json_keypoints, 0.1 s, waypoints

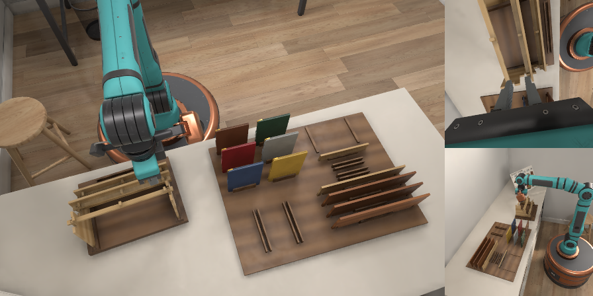R 612 -150 221, -1 -1 -100, -99 15 0, 26. Base. Camera 998 -154 930, -45 23 -86, 47 88 -1
{"arm": {"points": [612.9, -148.6, 340.5, 634.8, -153.1, 220.4, 589.5, -146.2, 220.7]}, "base": [0.0, 0.0, 0.000]}

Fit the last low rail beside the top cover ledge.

{"arm": {"points": [656.0, -32.1, 327.8, 679.3, -35.9, 207.9, 633.9, -29.4, 207.6]}, "base": [-0.1, 0.0, 0.000]}
